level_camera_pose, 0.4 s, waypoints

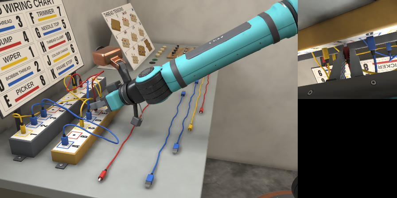R -162 393 830, -80 45 40, -45 0 -89, 11. Base. Camera 455, 0 41 91, 100 0 0
R459598458420545540455500411011 B500500500

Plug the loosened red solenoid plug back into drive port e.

R459602457420545540455500411000
